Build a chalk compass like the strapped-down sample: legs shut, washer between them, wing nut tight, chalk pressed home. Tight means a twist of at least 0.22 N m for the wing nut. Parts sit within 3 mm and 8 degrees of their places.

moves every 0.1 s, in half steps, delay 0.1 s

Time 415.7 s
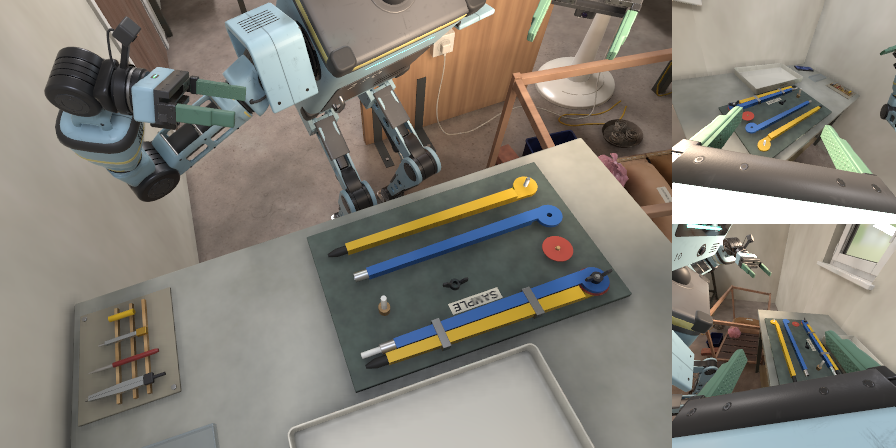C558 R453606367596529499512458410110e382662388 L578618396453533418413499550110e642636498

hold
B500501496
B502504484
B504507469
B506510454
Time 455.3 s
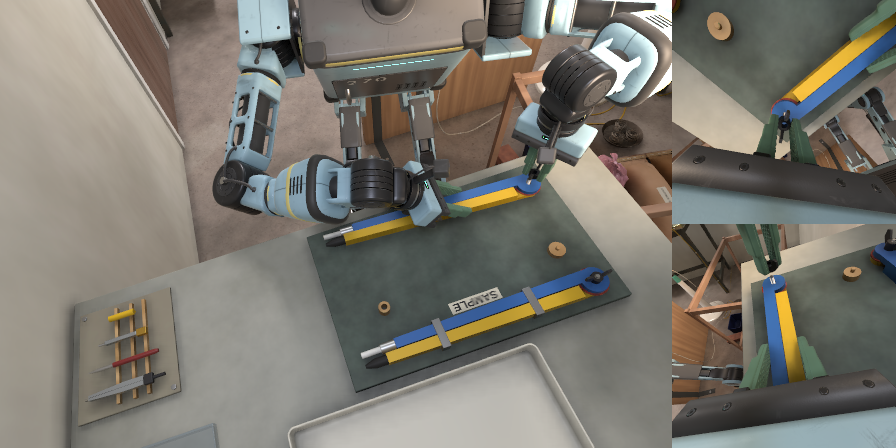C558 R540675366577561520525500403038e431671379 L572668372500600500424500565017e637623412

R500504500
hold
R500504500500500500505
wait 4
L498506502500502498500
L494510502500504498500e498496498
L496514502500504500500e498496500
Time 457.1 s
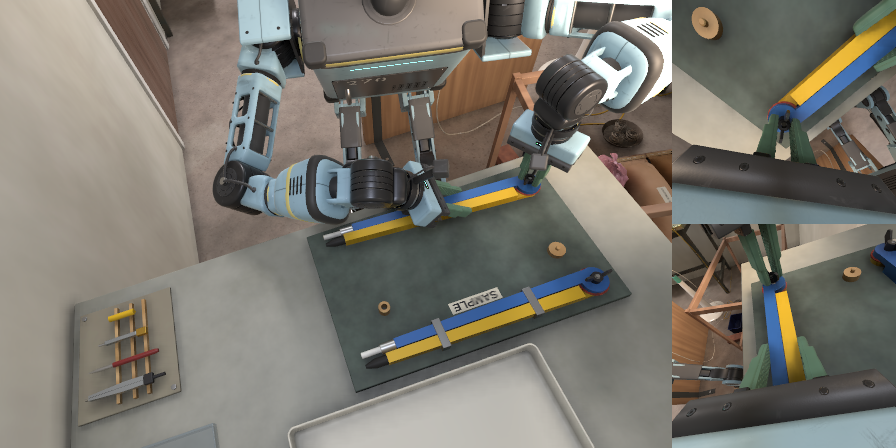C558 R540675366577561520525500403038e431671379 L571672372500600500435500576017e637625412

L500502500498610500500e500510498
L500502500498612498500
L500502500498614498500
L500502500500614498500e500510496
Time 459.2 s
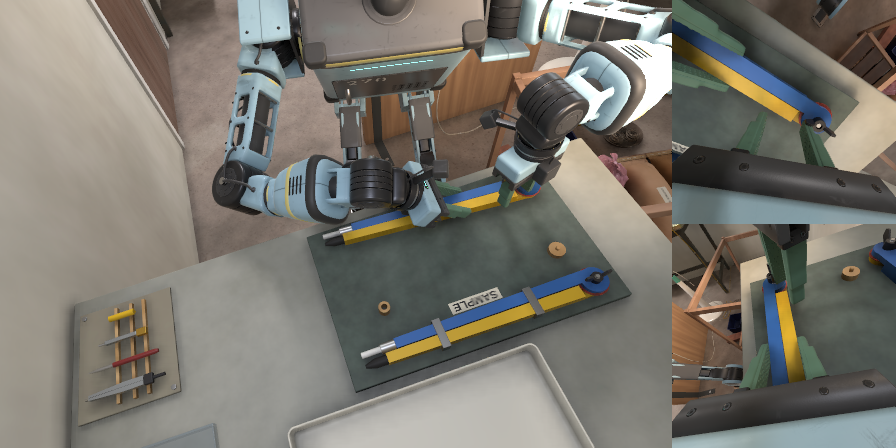C558 R540675366576561520526500403038e431671379 L560671366501600500581499559046e628626401

L533502544500470502500
L558502517500472500500
L568502481500472500500
L563500453500472500500e520502526
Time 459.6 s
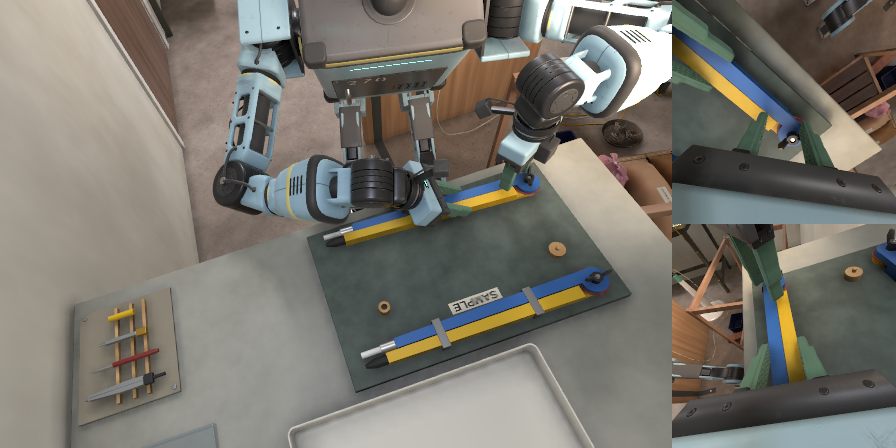C558 R540675366576561520526500403038e431671379 L567672373500600500566500575046e636628409

L537500438502472500500
L501500438500472500500
L463502458500472500500
L442502487500472500500
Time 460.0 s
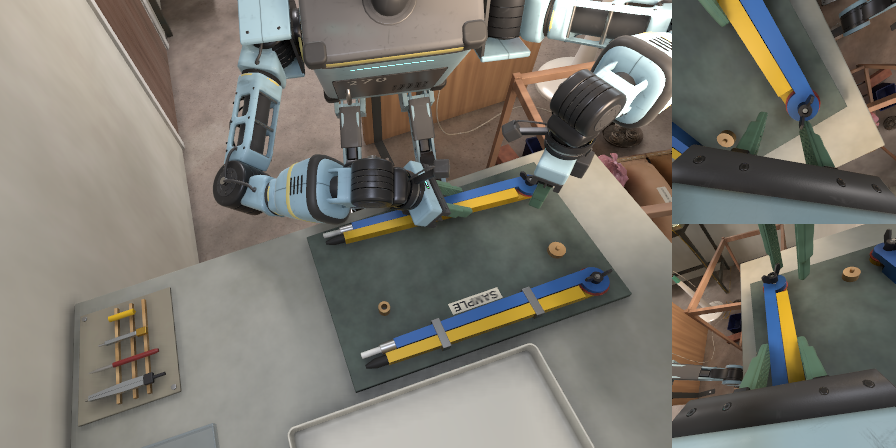C558 R540675366577561519524500403038e431671379 L572672361500600500549500587047e633627406

L440500521500472500500
L455500545498472500500
L493500552498472500500
L533502548500472502500e537496542
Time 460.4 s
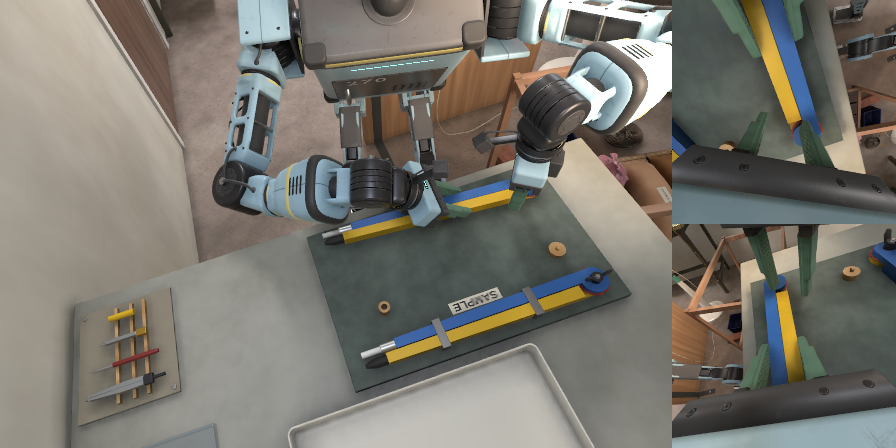C558 R540675366576561520525500403038e431671379 L562672366501600500529500596046e631626404

L564502527502472502500
L578500501502472500500
L566500471500472500500
L539502450500474500500
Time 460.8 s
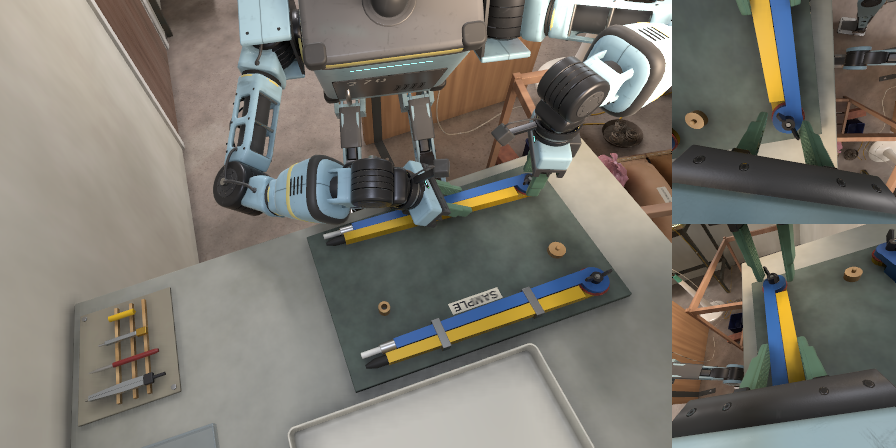C558 R540675366576561520525500403038e431672379 L575672370500600500508500600046e639628413

L499502444500472500500
L463500452500472500500
L440500479500472500500e459484456
L436500509500472500500e468484468
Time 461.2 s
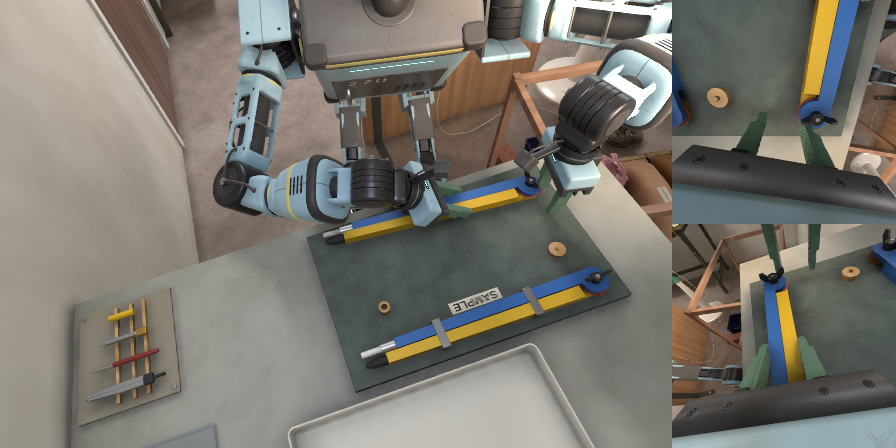C558 R540675366576561519524500403038e431671379 L573672360500600500487500599047e633626406

L460500538500472500500e490486494
L493502556500472500500
L533502556500472500500
L563500545500472500500
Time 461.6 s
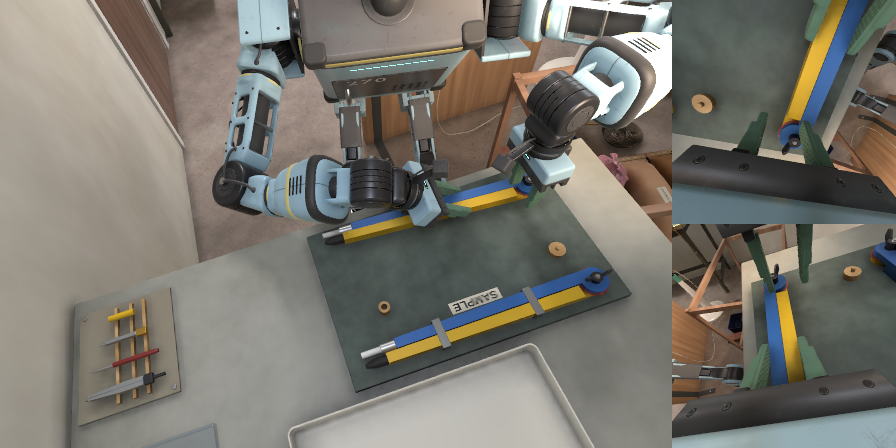C558 R540675366576561520525500403038e431671379 L568672368500600500467500594046e635625409

L574500517500474500500
L566502487500474500500
L535502458502472500500
L503500442502472500500
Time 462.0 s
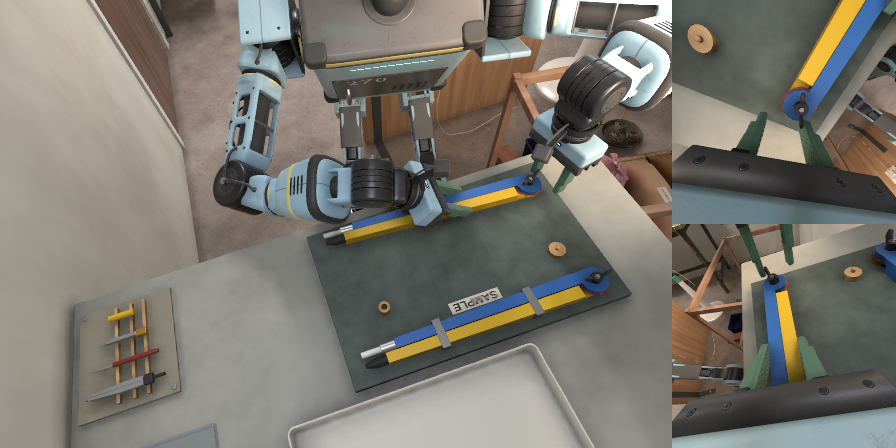C558 R540675366576561520525500403038e431671379 L581672370500600500448500585047e641628416

L467500446500472500500e463482454
L444502467500472500500
L442500501498472500500
L458500537498472500500
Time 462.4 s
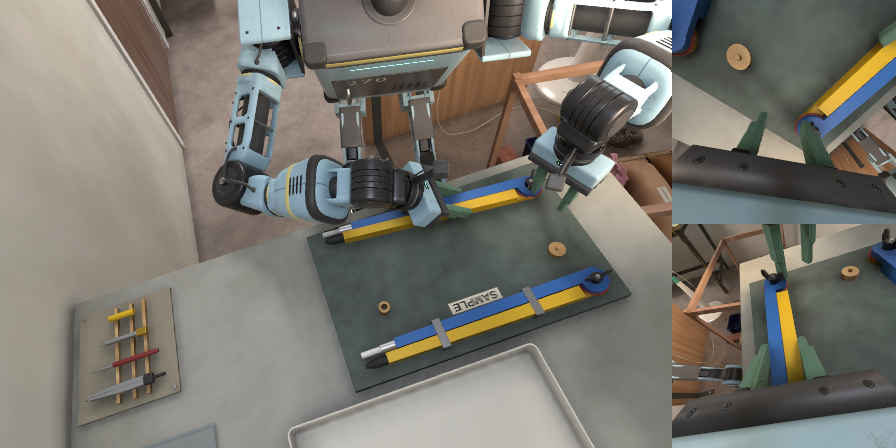C558 R540675366577561519525500403038e431671379 L574673361500600501431500572046e634625408

L491500562500472500500
L523502572500472500500
L545502555500472500500
L548502533502472500500
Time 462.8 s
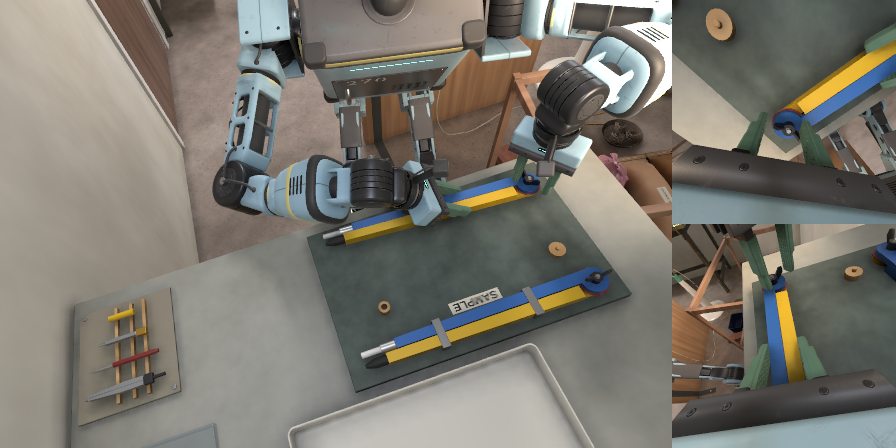C558 R540675366576561520526500403038e431671379 L574673374500600499417501556046e640626416

L528500512502472502500
L508500502500476500500
L498500498500484500500
hold
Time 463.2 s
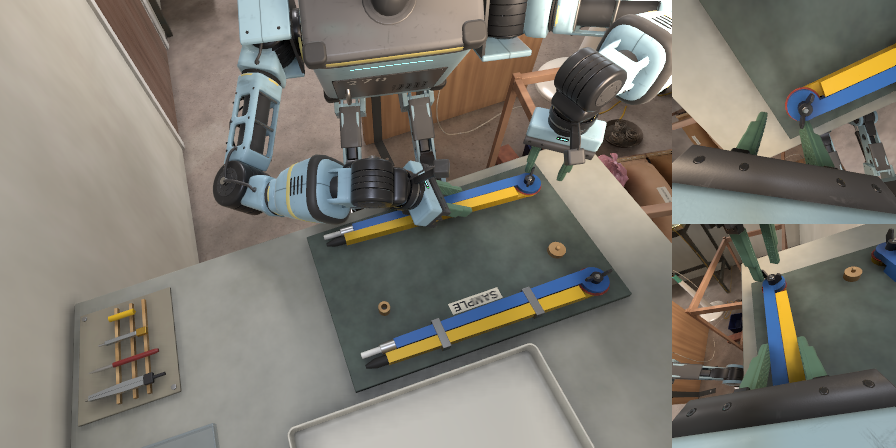C558 R540675366576561520525500403038e431671379 L579673376500600500408500539046e643627419

L500500498
hold
L498500500500500500495
L488500498
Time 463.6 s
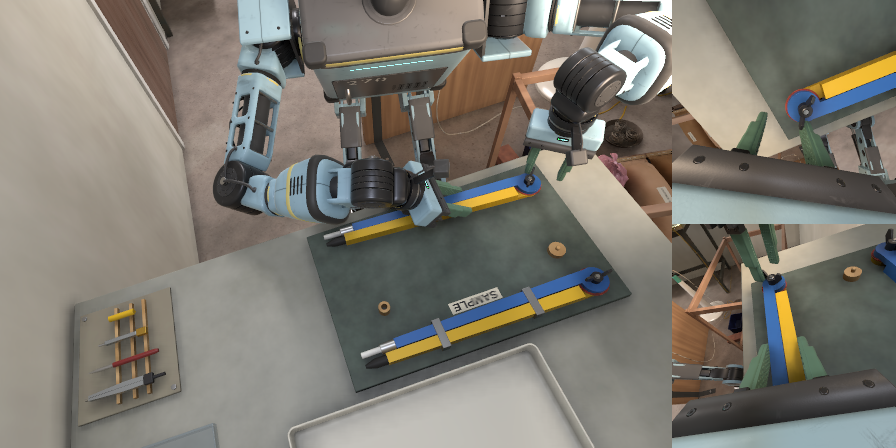C558 R540675366576561520525500403038e431671379 L579673376500600500408500538046e643627419

L480500496500502498494e486488482
L474500490e484486478
L474500484500504500496
L478502482
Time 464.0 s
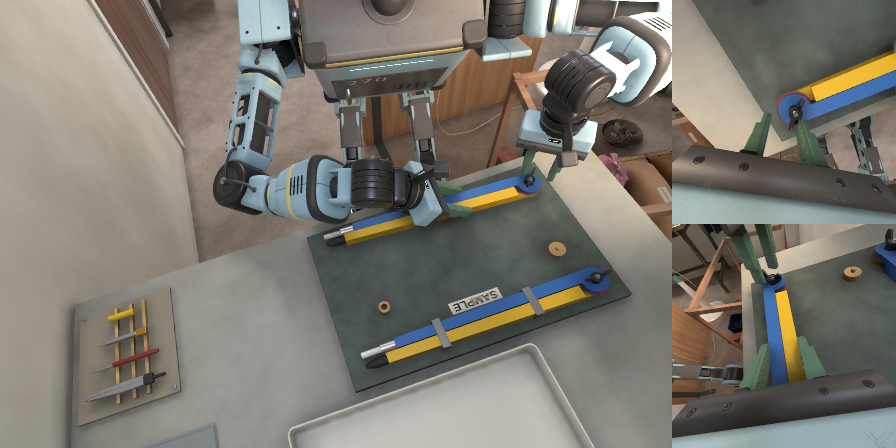C558 R540675366576561520525500403038e431671379 L574673375500600500408501539032e639624414

L482502484500504500500
L490500490
hold
hold
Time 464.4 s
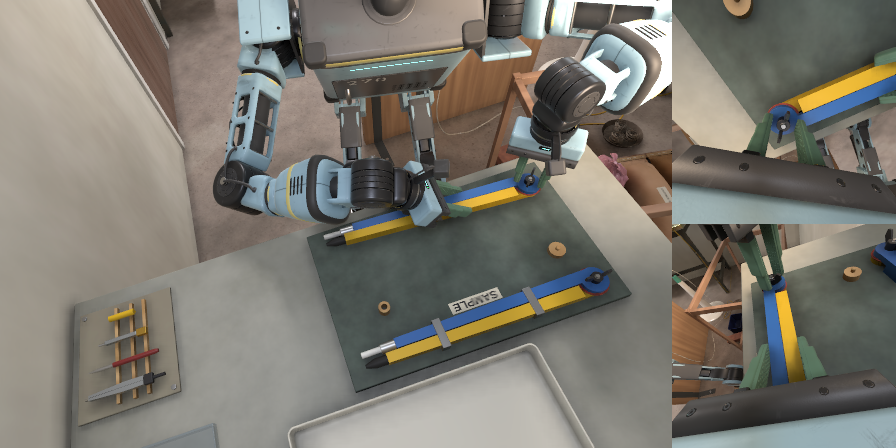C558 R540675366576561520525500403038e431671379 L571673372500600500409500541032e637624411

L500500500500500500468
hold
hold
L500500500
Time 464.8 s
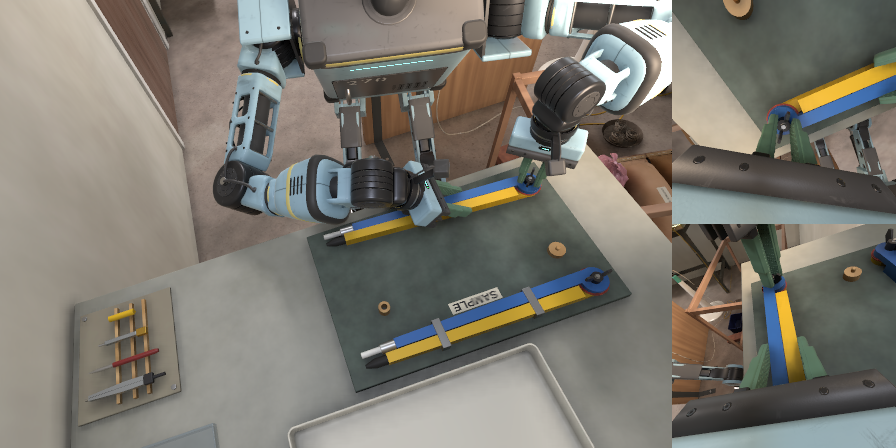C558 R540675366576561520525500403038e431671379 L571673372501600500409501541017e637624412

L500500500500506502500
L500500500500532500500
L500500500500558500500
L500500500500572500500e498502498
